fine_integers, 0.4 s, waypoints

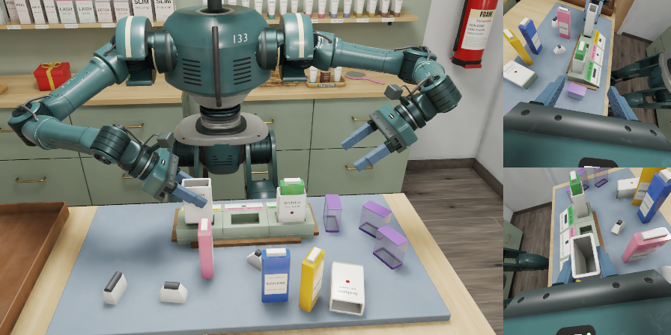R 453 -41 127, 0 79 -62, 100 0 0, 35. L 418 289 196, 4 -79 -61, -100 -5 0, 80. Base. Camera 1181 24 640, -85 5 -52, 6 100 0
45297,-4052,12745,-16783,-16792,-8149,3482,41819,28939,19550,17220,-16427,8425,7991,0,0,0

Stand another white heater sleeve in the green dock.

45262,-4046,11632,-16784,-16789,-8145,3090,41827,28970,19531,17213,-16451,8428,7991,-17,-17,-1
